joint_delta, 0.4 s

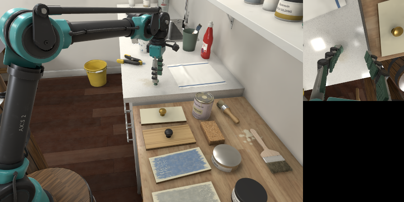R joints -87 30 101 -1 90 70, 251 669 85, 2 0 -100, 29 -96 1, 62. Camera 735 -38 599, -47 64 -62, 80 60 1

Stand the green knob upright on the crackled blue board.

R475550487509501525500
